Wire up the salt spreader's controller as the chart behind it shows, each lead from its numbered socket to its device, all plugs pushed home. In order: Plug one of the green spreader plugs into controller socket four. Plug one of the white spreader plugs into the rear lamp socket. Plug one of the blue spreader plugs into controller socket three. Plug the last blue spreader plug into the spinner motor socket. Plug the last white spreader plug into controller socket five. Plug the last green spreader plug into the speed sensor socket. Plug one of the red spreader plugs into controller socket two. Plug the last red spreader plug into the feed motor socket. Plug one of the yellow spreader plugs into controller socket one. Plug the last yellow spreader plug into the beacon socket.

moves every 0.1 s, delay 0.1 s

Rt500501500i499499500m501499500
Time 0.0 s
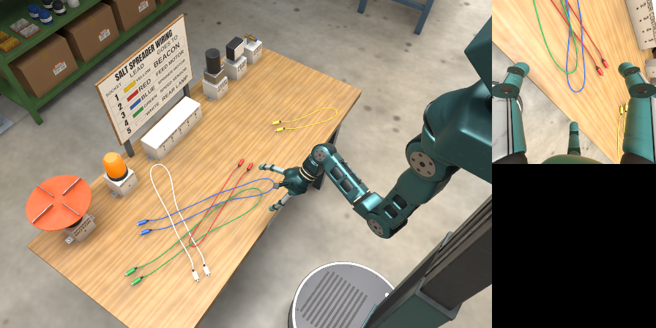C556 R528805435449579533520474594148t500416653i573542653m427542653e601761380

Rt500503500i494497501m506497501
Rt500522506i482489505m518489505
Rt500527507i482489505m518489505
Rt500527505i482489503m518489503
Rt500531500i481489501m519489501
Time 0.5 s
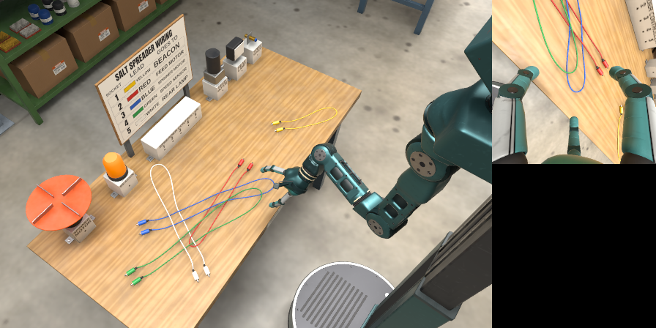C556 R528805435449579533520474594110t500439659i556532657m444532657e601761380

Rt500534495i481489500m519489500
Rt500534492i482489499m518489499
Rt500532487i482490497m518490497
Rt500529483i483490496m517490496
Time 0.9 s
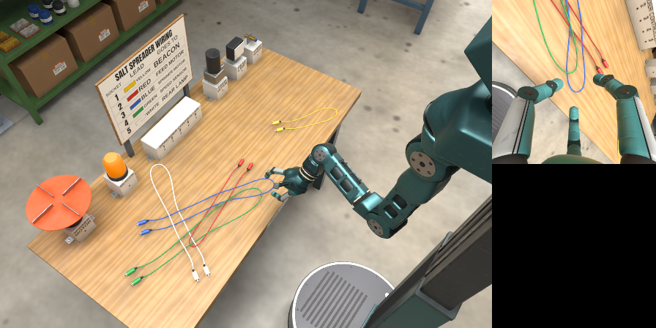C556 R528805435449579533520474594047t500481653i533519657m467519657e601761380

Rt500527480i485491496m515491496
Rt500522479i489493497m511493497
Rt500518482
Rt500515484
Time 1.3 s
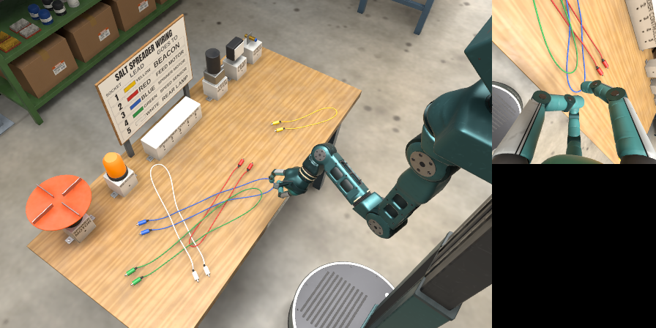C556 R528805435449579533520474594018t500512631i517510653m483510653e601761380

R498495496t500511481
R496486490499500501500t500506489
R492480480496500503500t500502494
R487478469493500505500t500500496
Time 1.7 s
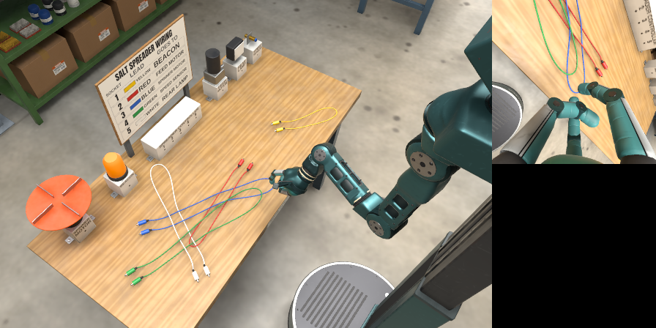C556 R527801432448579532520475595025t500529610i514508652m486508652e602761379

R484477461491500507500
R482478457489499507500t500500496
R481479455488499507500t500500496
R481480455487499506500
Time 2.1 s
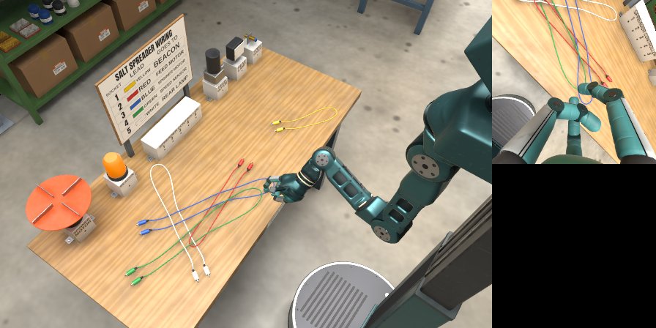C556 R520793417442578522522488597024t500529605i514508652m486508652e604761376

R481481455487499505500t500500499
R480482455487499505500
R480482454486499504500t500500501
R480483454486499503500t500500501
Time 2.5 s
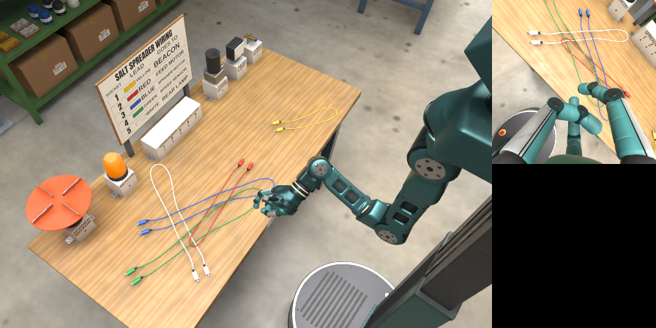C556 R511784397436576508521508597025t500529603i514508652m486508652e605761375

R480483454486498502500t500500502
R480482454486498502500
R479482454485498501500t500501502
R479483454485499499500
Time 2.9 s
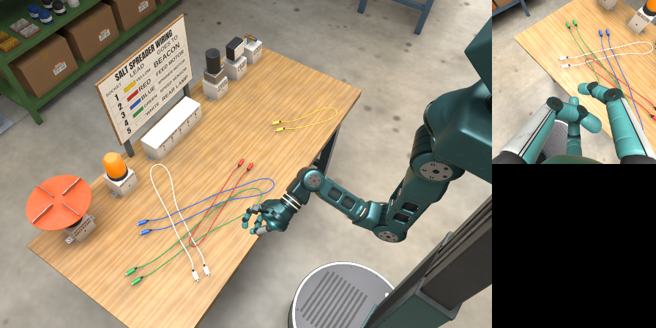C556 R503777376433574491519528594025t500529605i514508652m486508652e603761377

R479484454485499498500t500500501
R479484454485498498500
R479484454485498497500
R479484455485498496500
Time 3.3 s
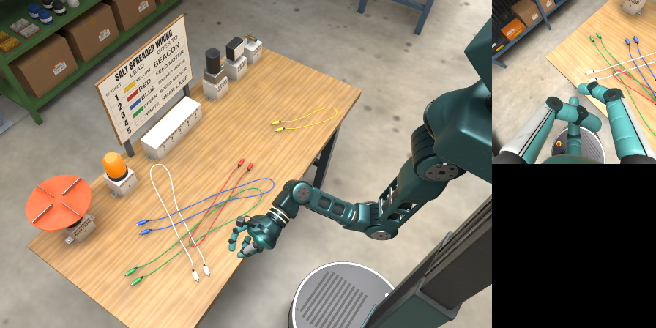C556 R494770355436572474518548586025t500529606i514508652m486508652e595761378

R478484454485498494500
R478484454485497493500
R478484454485497492500
R478484455486498491500
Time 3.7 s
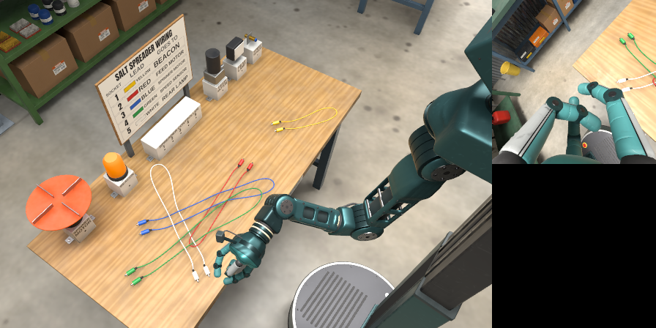C556 R485763335443570456521564574025t500529606i514508652m486508652e582758376

R480485458487498490500
R483487464488497489500
R486490473490498490500
R490494483493499493500
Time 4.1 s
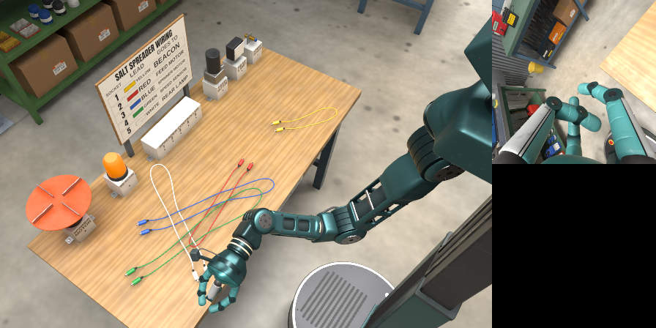C556 R477756316456567440529573562025t500529606i514508652m486508652e568753371

R495496491495499496500
R499498497
hold
hold
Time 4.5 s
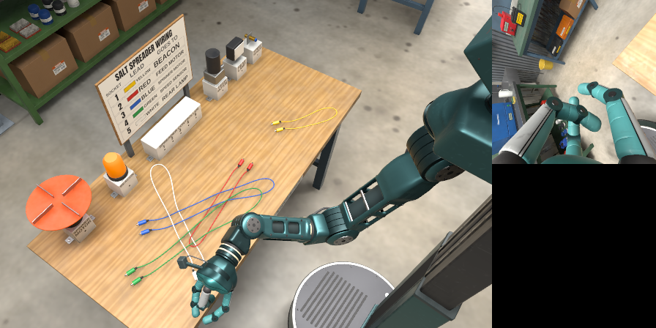C556 R474755311462565435533576556025t500529606i514508652m486508652e564751370

hold
B501500498
B503500493
B506500486
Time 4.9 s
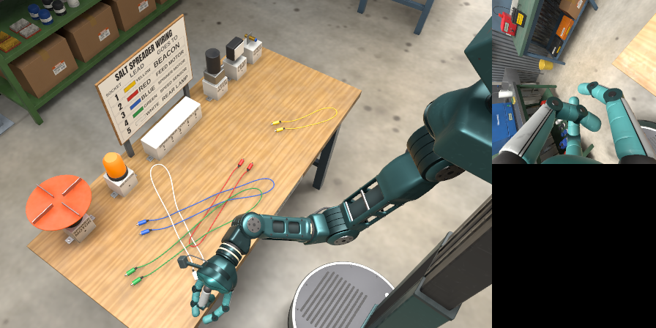C556 R474754312461565435533576556025t500529606i514508652m486508652e564751370

B509500478
R499500502 B513500471
B516499464
R499500502 B518499458
